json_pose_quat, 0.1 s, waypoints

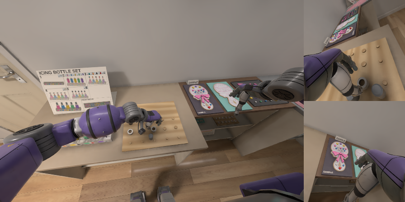R 332 -450 1062, 0 0 -100, 88 -48 0, 96, tips 15 -12 123, 21 106 124, 4 106 125, -13 107 122. L 364 -67 890, 0 0 -100, -40 91 0, 42, tips 15 -18 125, 24 -75 126, 7 -75 125, -10 -41 66. Base. Camera 84 -12 1430, 65 -10 -75, -15 -99 0
{"right": {"position": [0.332, -0.450, 1.062], "rotation": [0.002, -0.861, -0.509, 0.000], "gripper": 0.096, "thumb": [0.015, -0.012, 0.123], "index": [0.021, 0.106, 0.124], "middle": [0.004, 0.106, 0.125], "ring": [-0.013, 0.107, 0.122]}, "left": {"position": [0.364, -0.067, 0.890], "rotation": [0.001, 0.207, -0.978, 0.001], "gripper": 0.042, "thumb": [0.015, -0.018, 0.125], "index": [0.024, -0.075, 0.126], "middle": [0.007, -0.075, 0.125], "ring": [-0.010, -0.041, 0.066]}, "base": [0.000, 0.000, 0.000]}

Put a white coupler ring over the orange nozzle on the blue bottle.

{"right": {"rotation": [0.001, -0.861, -0.509, -0.001]}, "left": {"position": [0.364, -0.066, 0.882], "gripper": 0.043, "index": [0.024, -0.076, 0.126], "ring": [-0.010, -0.041, 0.065]}, "base": [0.000, -0.001, 0.001]}
